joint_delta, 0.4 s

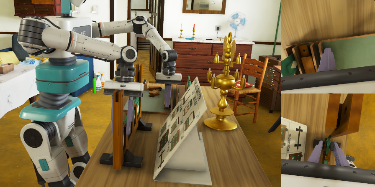R joints 115 59 -124 102 -95 85 126, 458 -412 131, 2 -29 -96, -100 -8 0, 39. L joints 101 22 -125 77 -71 63 -36, 538 161 44, 0 0 -100, -99 -13 0, 0. Torso joints 386. Base. Camera 725 -1309 546, -21 93 -29, 97 23 3

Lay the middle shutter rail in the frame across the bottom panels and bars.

R547493535502539569492500 L509559491530487497472501 B500500500
